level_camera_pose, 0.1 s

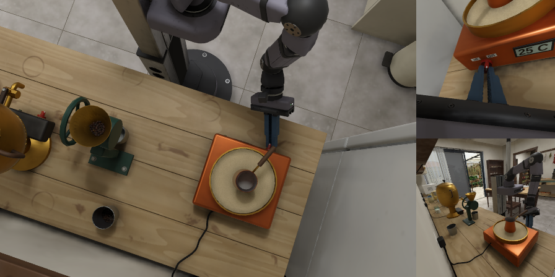R 211 1064 82, 8 54 -84, -80 54 27, 9. Camera 1104, 0 100 9, 100 0 0
R553766270508554416420554527009

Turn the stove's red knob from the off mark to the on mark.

R553766270515549414427564524000
